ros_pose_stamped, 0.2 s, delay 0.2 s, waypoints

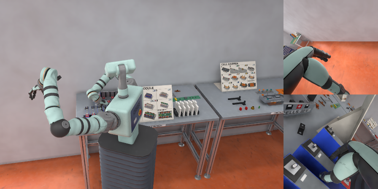R 286 -283 93, 0 0 -100, -87 -49 0, 20, tips 13 17 105, 12 62 105, 5 37 62. L 400 300 527, 1 0 -100, -100 0 -1, 81, tips 13 10 103, 18 -89 104, 3 -90 105. Base. Camera -461 1245 1287, 23 -82 -52, -95 -30 4
right_pose: {position: {x: 0.2861, y: -0.2828, z: 0.0926}, orientation: {x: 0.863, y: -0.504, z: -0.001, w: 0.000}}
right_gripper: {position: 0.0204}
right_thumb: {thumb_x: 0.0125, thumb_y: 0.0166, thumb_z: 0.1047}
right_index: {index_x: 0.0124, index_y: 0.0622, index_z: 0.1052}
right_middle: {middle_x: 0.0052, middle_y: 0.0370, middle_z: 0.0623}
left_pose: {position: {x: 0.3995, y: 0.2999, z: 0.5268}, orientation: {x: -0.706, y: 0.708, z: -0.001, w: 0.002}}
left_gripper: {position: 0.0806}
left_thumb: {thumb_x: 0.0127, thumb_y: 0.0103, thumb_z: 0.1033}
left_index: {index_x: 0.0178, index_y: -0.0890, index_z: 0.1043}
left_middle: {middle_x: 0.0034, middle_y: -0.0895, middle_z: 0.1052}
base: {forward: 0.0000, left: 0.0000, turn_left: 0.000}

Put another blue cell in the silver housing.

right_pose: {position: {x: 0.2863, y: -0.2832, z: 0.0923}, orientation: {x: 0.863, y: -0.504, z: -0.001, w: 0.000}}
right_gripper: {position: 0.0176}
right_thumb: {thumb_x: 0.0125, thumb_y: 0.0206, thumb_z: 0.1047}
right_index: {index_x: 0.0124, index_y: 0.0592, index_z: 0.1052}
right_middle: {middle_x: 0.0052, middle_y: 0.0370, middle_z: 0.0624}
left_pose: {position: {x: 0.3997, y: 0.2994, z: 0.5268}, orientation: {x: -0.707, y: 0.707, z: 0.001, w: 0.000}}
base: {forward: 0.0002, left: 0.0000, turn_left: 0.001}
